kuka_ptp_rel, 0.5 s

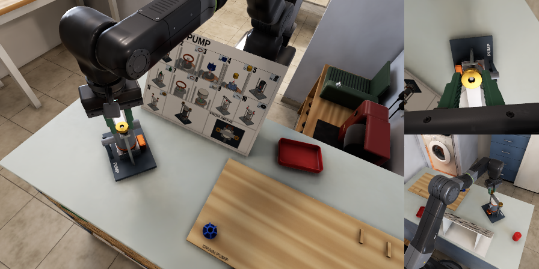R joints 7 57 39 0 84 120, 734 -144 204, 0 0 -100, 80 -60 0, 29. Torso joints 539. Base. Camera 962 153 646, -55 -22 -80, -48 88 9

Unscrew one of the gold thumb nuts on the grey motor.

PTP_REL {A1 -0.07, A2 -0.07, A3 0.13, A4 -0.20, A5 -0.16, A6 -64.24}
GRIP(19.0)
